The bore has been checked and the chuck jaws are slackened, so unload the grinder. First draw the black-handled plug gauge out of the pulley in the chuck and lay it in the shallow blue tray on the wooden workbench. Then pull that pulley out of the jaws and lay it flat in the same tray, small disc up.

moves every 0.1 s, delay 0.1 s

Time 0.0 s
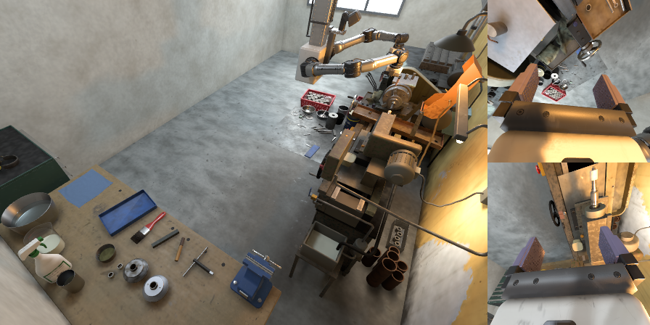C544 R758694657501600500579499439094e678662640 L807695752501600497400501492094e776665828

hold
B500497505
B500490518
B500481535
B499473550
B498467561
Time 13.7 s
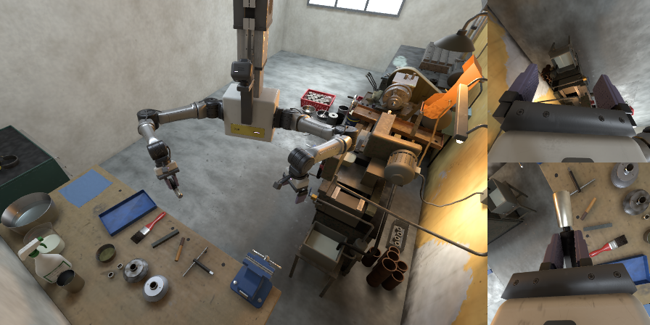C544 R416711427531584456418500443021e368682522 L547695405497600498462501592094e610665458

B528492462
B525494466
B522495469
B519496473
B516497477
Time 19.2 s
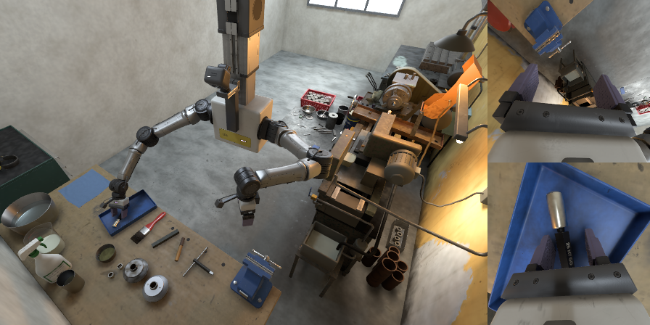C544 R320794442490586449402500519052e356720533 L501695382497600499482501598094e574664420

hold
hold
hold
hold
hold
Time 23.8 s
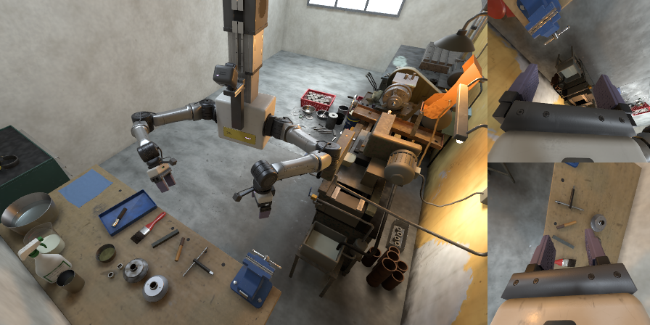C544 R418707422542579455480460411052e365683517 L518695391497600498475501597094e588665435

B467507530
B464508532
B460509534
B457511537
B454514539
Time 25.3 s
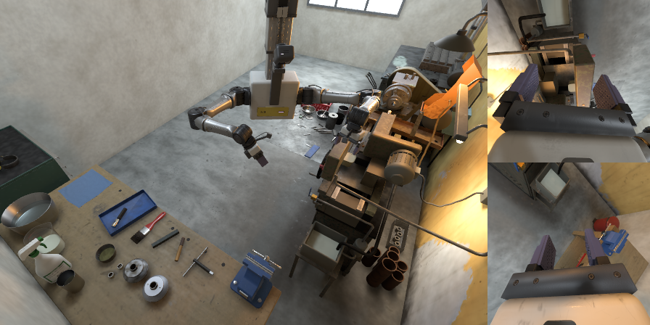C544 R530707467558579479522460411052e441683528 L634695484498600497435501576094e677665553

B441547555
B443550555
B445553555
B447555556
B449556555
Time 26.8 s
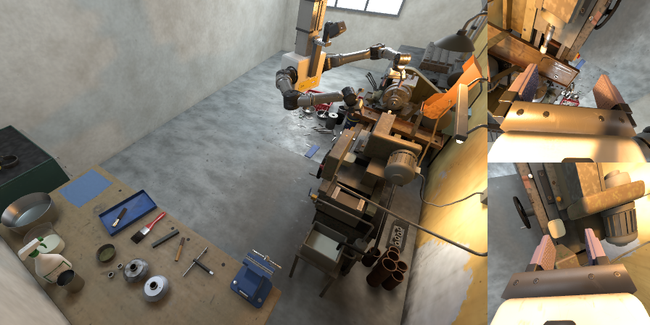C544 R685707579560579515568460439052e577683579 L761695652500600496403501525094e757665733

B485549542
B487546540
R500500499 B490544537
B492541535
B493537533
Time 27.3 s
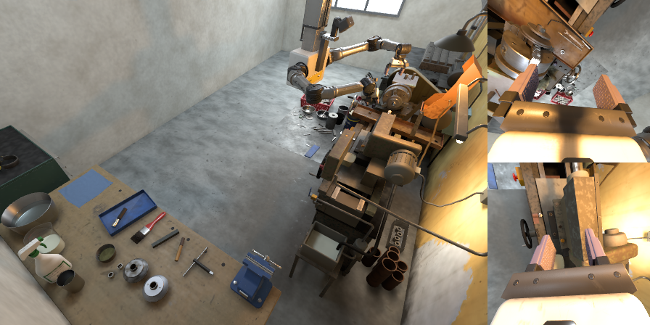C544 R720707615557579524577460450052e614683598 L784695698500600496401501510094e768665778

B495534531
B496530528
B497527525
B498524522
B498521519
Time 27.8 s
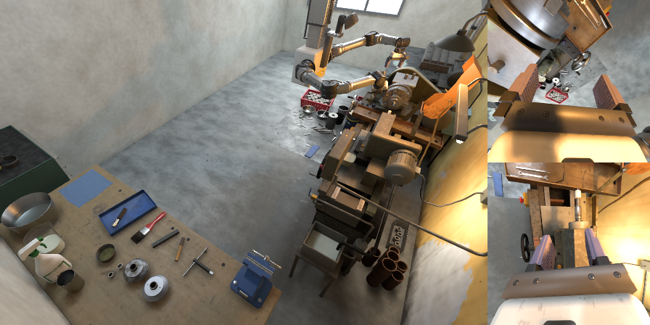C544 R744707640554579530582460459052e640683612 L798695730501600496400501499094e773665808

B499517516
B500513513
B500510510
B500507507
B500504504
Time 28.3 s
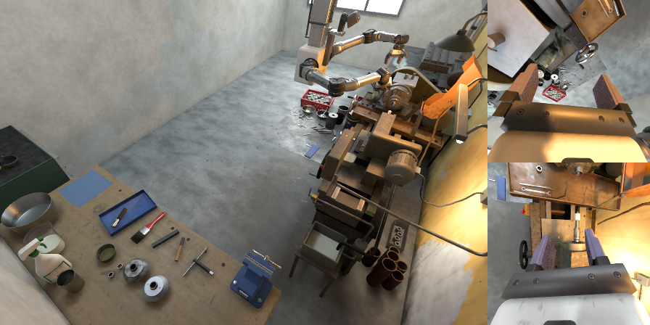C544 R755707653552579533584460464052e653683619 L804695746501600496400501493094e774665823

hold
hold
R503505503500500497540
R508512507499499494540
R512520511498499491540
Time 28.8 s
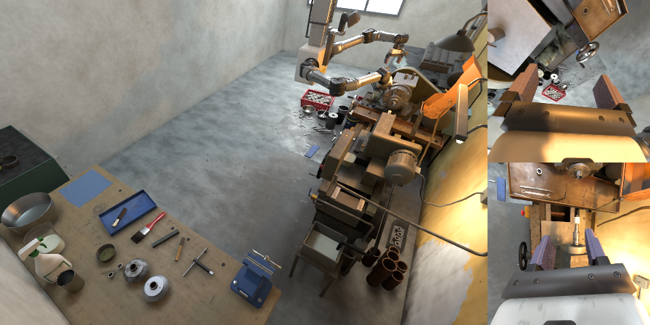C544 R757707655553578533584458464052e654684620 L805695748501600496400501493094e774665824

R516525515497498487540
R520532518497498484538
R522535520497498482500
R522536521497498481500
R522535521497498481500
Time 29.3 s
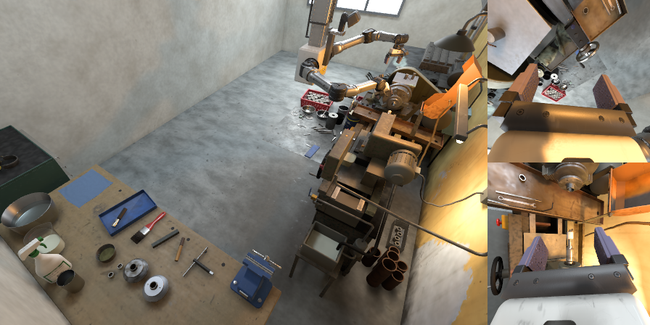C544 R766722663570564532572437469083e657695621 L805695748501600497400501493094e774665824

R522535521497498481500
R522535521497498481500
R522535521497498481500
R522535520497498481500
R524531517496498481500
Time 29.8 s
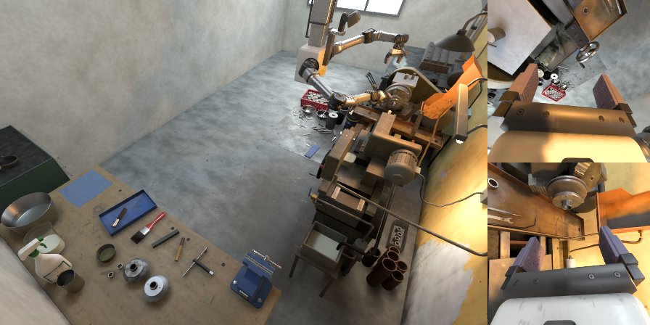C544 R778741675586539532547415476094e663717627 L805695748501600497400501493094e774665824

R526526514496498481500
R527518508497498483500
R526512503498499485500
R521506500498499488500
R514504500498500492500
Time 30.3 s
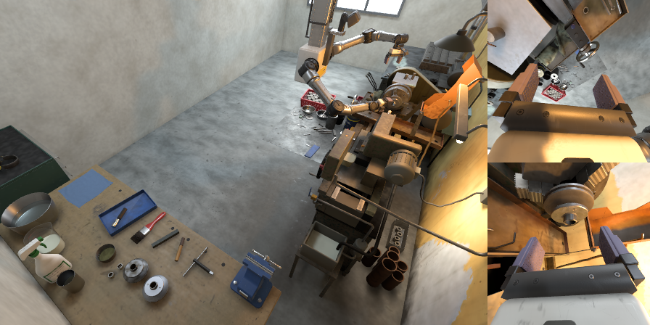C544 R792753682593511535518403483094e671738642 L805695748501600497400501493094e774665824

R507502499
hold
hold
R500499500
R501500501
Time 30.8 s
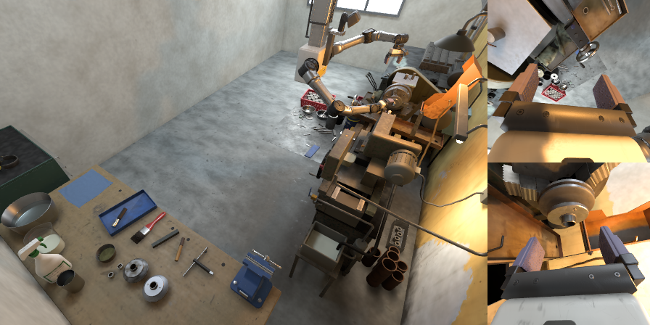C544 R795754682594505535511402485094e674740646 L805695748501600497400501493094e774665824

R508500503501500500500
R516500506
R522500510
R524501511e524490517
R522501509501500499500e523489517
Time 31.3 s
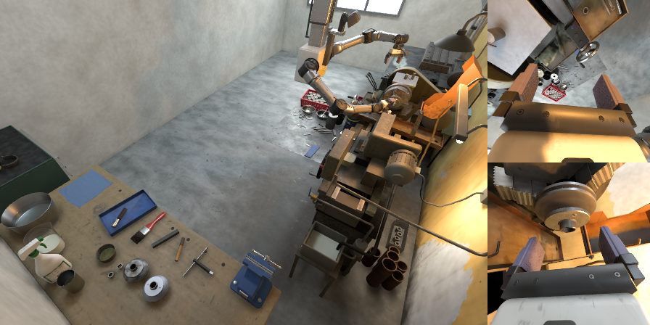C544 R801754684594505535511402484094e679738650 L805695748501600497400501493094e774665824

R518501506e519490514
R514501505e515492512
R512501505e512493511
R507500503
hold
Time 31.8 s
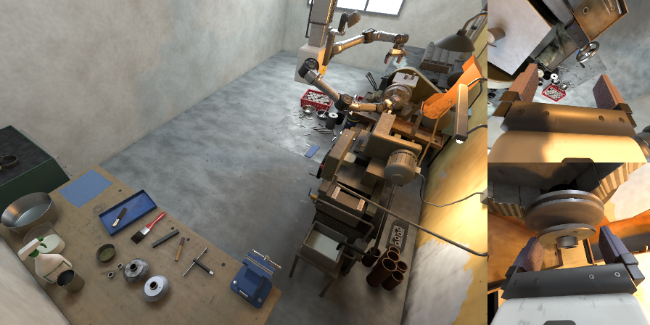C544 R811755688594504535510402483094e689733657 L805695748501600497400501493094e774665824

R500500499
hold
hold
hold
hold
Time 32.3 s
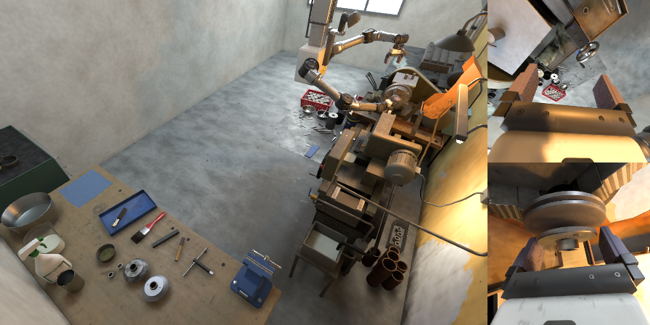C544 R811755688594504535510402483094e690732658 L805695748501600497400501493094e774665824

R500500500500500500472
hold
hold
hold
hold
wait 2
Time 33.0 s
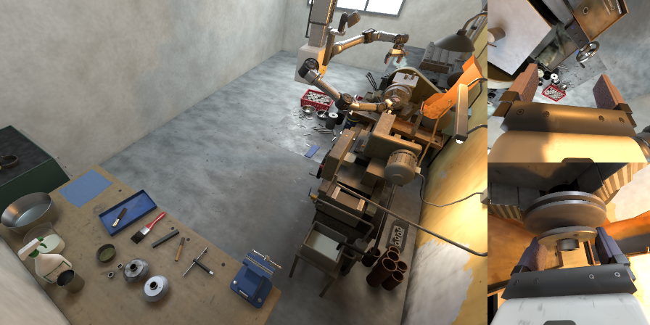C544 R811755688594504535510402483082e690732658 L805695748501600497400501493094e774665824

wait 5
R500499501
hold
hold
R499499498500500500500
R497499495
R494499491
R492499488
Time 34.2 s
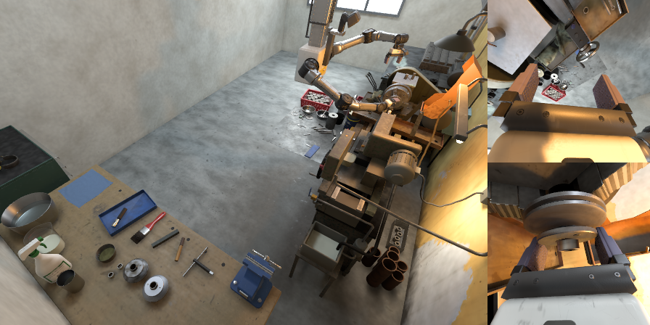C544 R811755687594504534510402484082e690733658 L805695749501600497400501493094e774665824

R492499487
R493498488
R494498490
R495497493
R495493497500500499500
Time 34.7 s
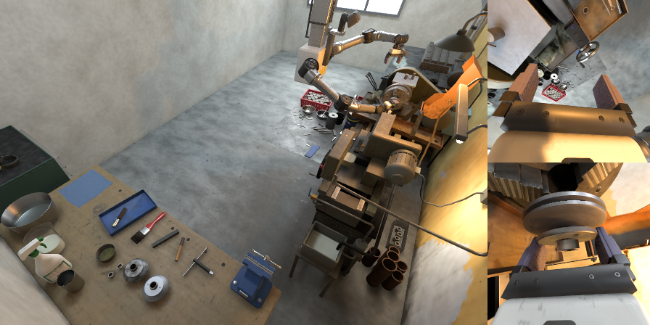C544 R806756681594506534512402485082e686732652 L804695748501600497400501493094e774665824

R495491501498500500500
R489492504496499501500
R483491506494499502500
R477489507491498503500
R473484507489498504500
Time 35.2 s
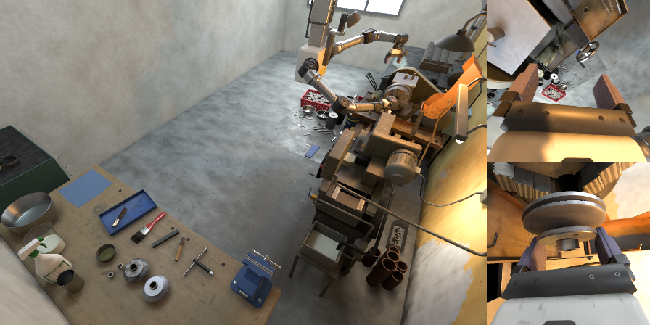C544 R800754683593514534516401495082e680733647 L804695748501600497400501493094e774665824

R469480502487498505500
R468479495486498506500e478485475
R468478488486498506500e480474473
R469476484486498506500
R470475482485498506500
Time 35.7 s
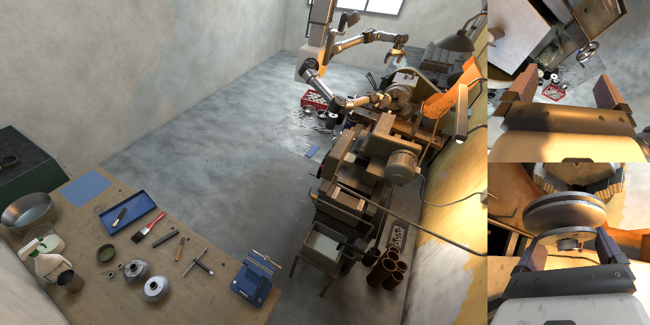C544 R782745682588535531529407523082e669725634 L804695748501600497400501493094e774665824

R470476481485498507500
R469476482486498507500
R469476481486499506500
R469475481485499506500
R469476480485498507500
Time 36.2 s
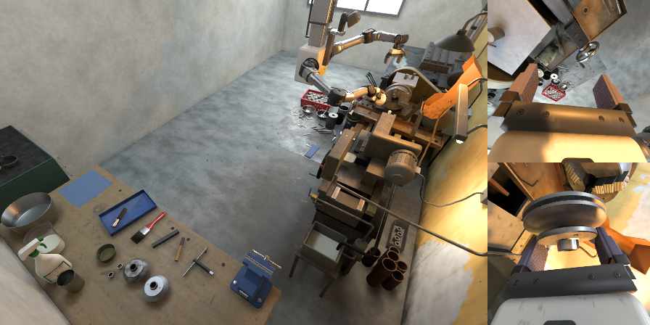C544 R765734672581555521540423551082e658703622 L804695748501600497400501493094e774665824

R469475480485498507500
R469475480485499506500
R469475480485499506500e476468494
R469475480484498507500
R469474479484498507500
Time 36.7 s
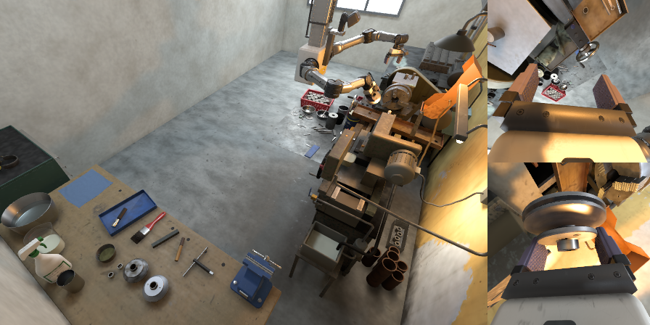C544 R747722663571570505546448572082e647686617 L804695749501600497400501493094e774665824

R468475479484499507500
R468475479484499506500
R469475480485499506500
R471475480486499507500
R473477481486499506500e479483502
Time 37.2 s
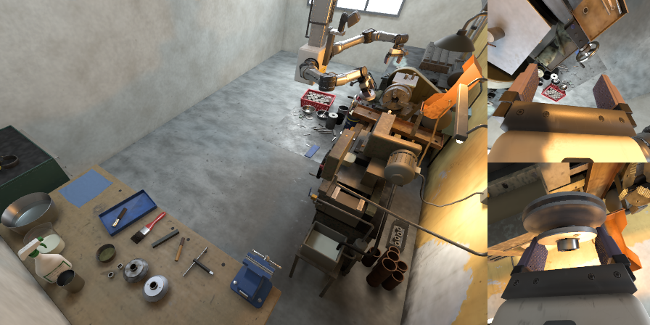C544 R730711653561578485548479585082e634674616 L804695748501600497400501493094e774665824

R477480484488499505500e480486501
R481483487490499504500e484491501
R487486490493500503500e489493501
R492490492495500502500e493495501
R496493495e496497501
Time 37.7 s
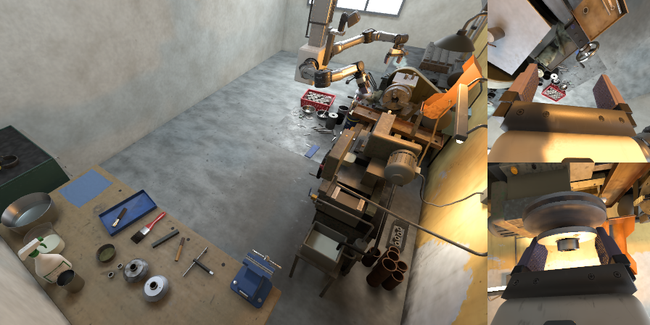C544 R719703647554579472547499588082e625668617 L805695748501600497400501493094e774665824

Re498500500
hold
hold
hold
R500497499
R501497498
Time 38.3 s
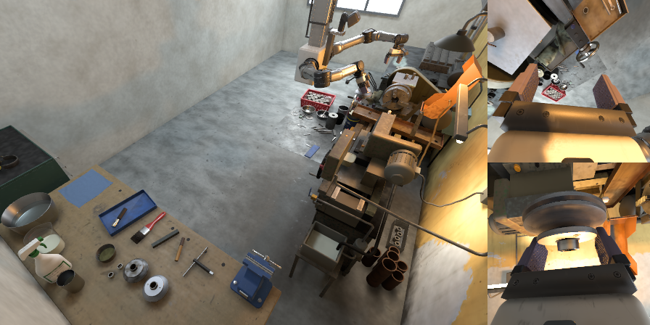C544 R718703646554579471547501588082e624668617 L805695749501600497400501493094e774665824

R501497498
hold
hold
hold
B500499499
B500496496
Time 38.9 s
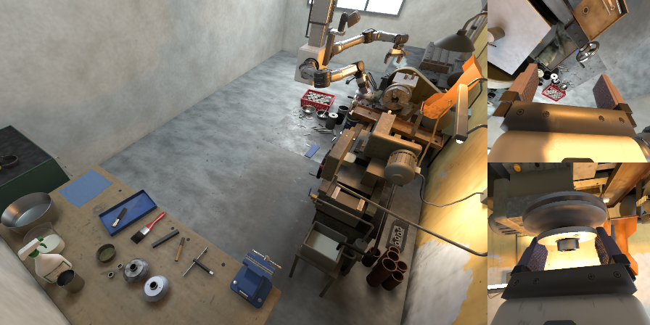C544 R719703646554579471547501588082e624668616 L805695748501600497400501493094e774665824

B500493493
B500490489
B500487486
B500483483
B501480480
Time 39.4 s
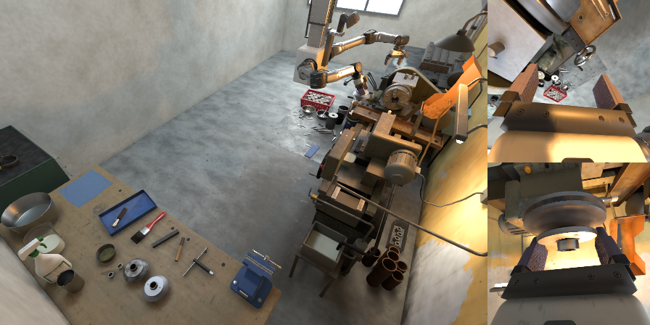C544 R712703639553579469550500586082e617668614 L801695739501600497400501496094e774665817

B501476477
B501473475
B503470472
B504467468
B504463466
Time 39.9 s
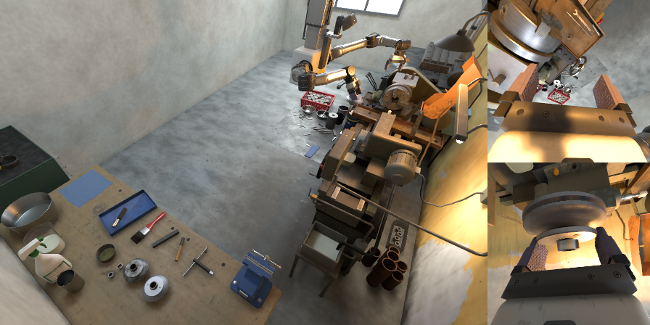C544 R692703621550579464558500581082e597668606 L791695712500600497400501506094e771665794

B506460464
B508457461
B509454459
B511450457
B514447454
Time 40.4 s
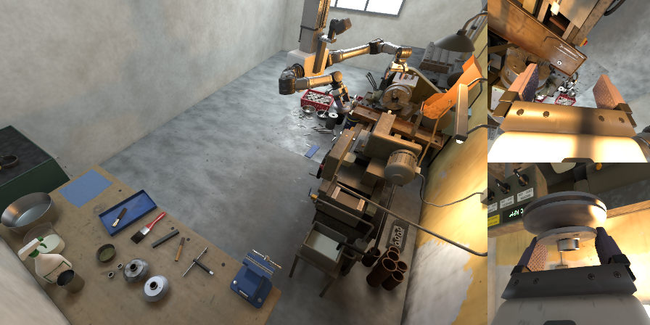C544 R661703595544579457569500572082e565668594 L771695671500600497402501520094e764665756

B517445452
B520443451
B523441450
B526439448
R499496499 B529438446
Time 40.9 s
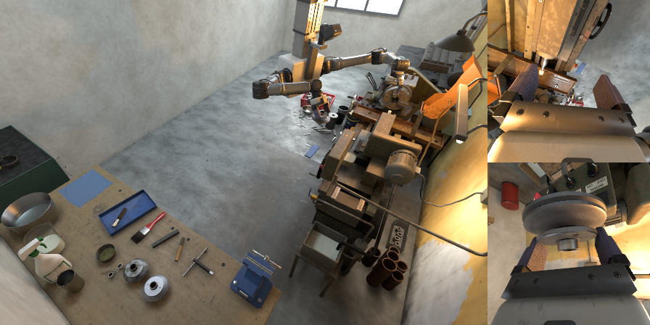C544 R618703563535579450581500558082e525668580 L741695617499600497407501538094e749665704

B533437446
B537437445
B540437444
B542438443
B545439443
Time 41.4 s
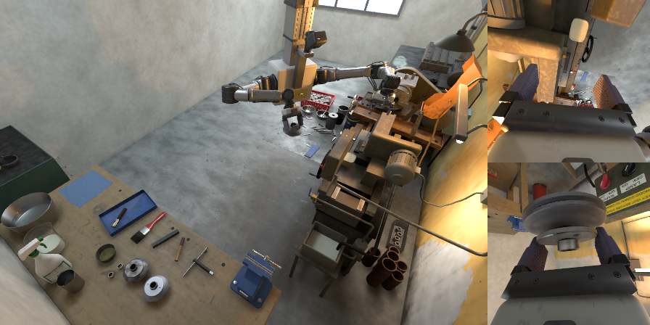C544 R568703531524579443592501540082e480668567 L699695558499600497417501556094e725665643

B549441443
B552444443
B554445443
B555448443
B556452444
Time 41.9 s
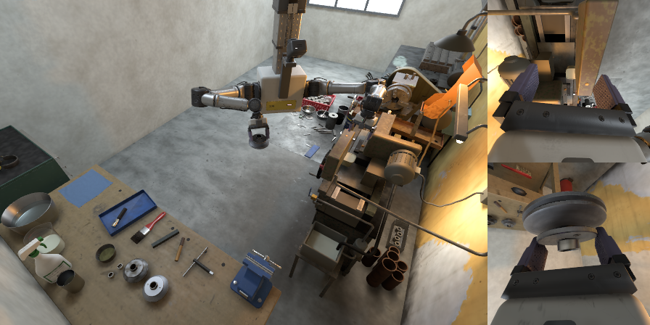C544 R516703503512579440598500520082e437668558 L650695502498600497431501572094e693665580

B557455445
B558458446
B558462446
B557466448
B556469449
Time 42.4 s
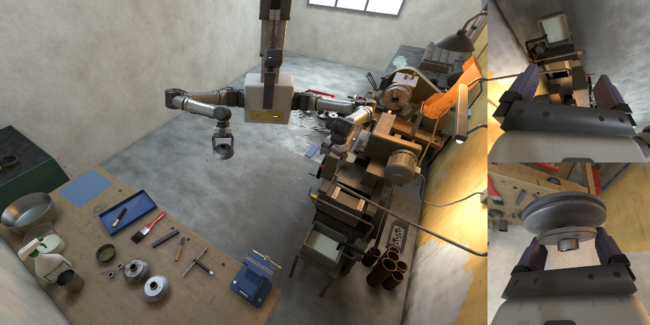C544 R469703482499579438600501499082e402668553 L599695454497600498447501585094e656665521

B555473451
B553476453
B551479455
B548483457
B545485458
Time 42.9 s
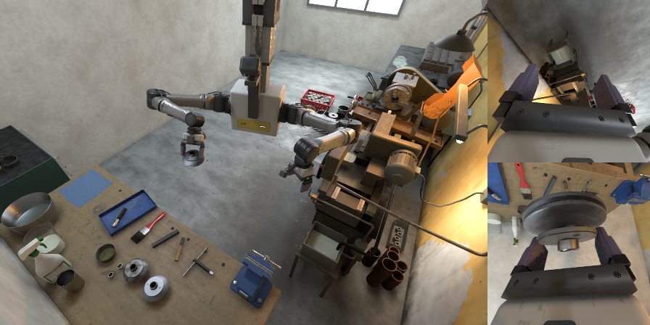C544 R431703470488579440598501481082e377668551 L555695419497600498463500593094e621665474

B542487461
B540490463
B537492466
B534493469
B530494472
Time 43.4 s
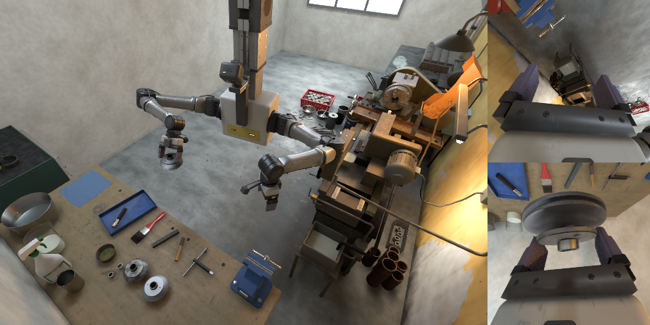C544 R405703465480579442595500468082e361668553 L520695397497600499476501597094e592665441

B527496474
B524497477
B520498480
B517499483
B514499486
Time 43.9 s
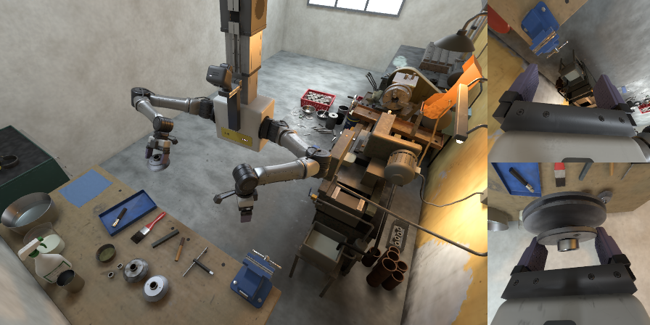C544 R389703463475579444592501460082e354668555 L498695385497600499485501599094e573665422

B511499489
B507499492
B504500496
hold
hold
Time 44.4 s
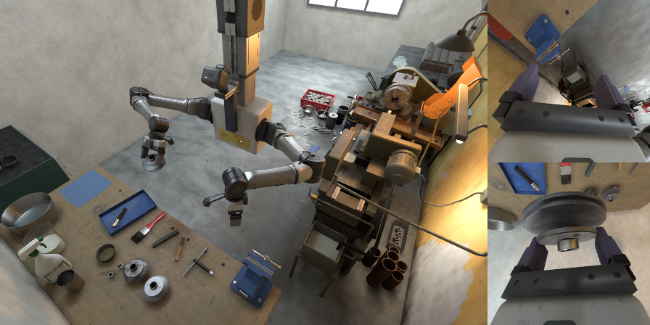C544 R385703463473579445590501457082e351668556 L491695382497600499488501599094e566665415

hold
hold
hold
R495504500
R489512500500501500500
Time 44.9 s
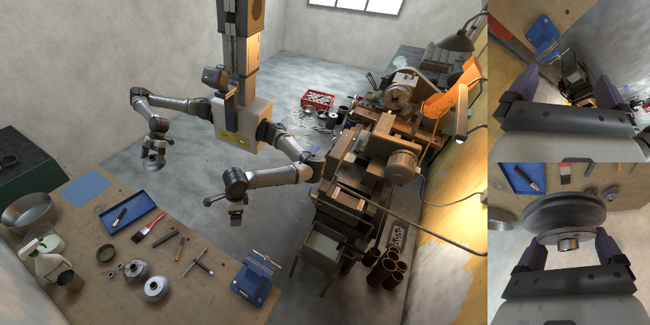C544 R385703463473579444590500457082e351668556 L492695382497600499488501599094e566665415

R482523500500503500500
R478529499500503500500
R475535499500503500500
R473536499500504500500
R472537499500504500500e498517504
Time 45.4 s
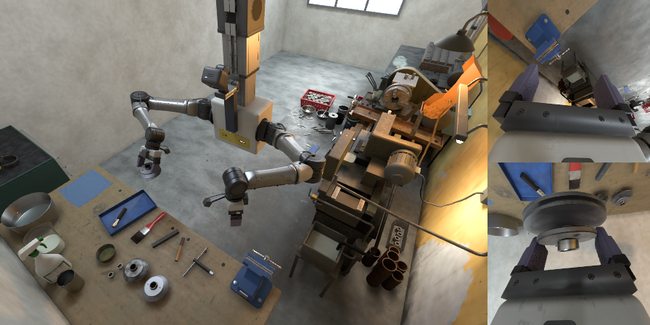C544 R374720462471579446588500453082e349676559 L491695382497600499488501599094e566665415

R472537499500504500500e498514505
R472537499500503500500e498515505
R472537500500503500500e499516502
R472537500500504500500e499514501
R473537499500504500500
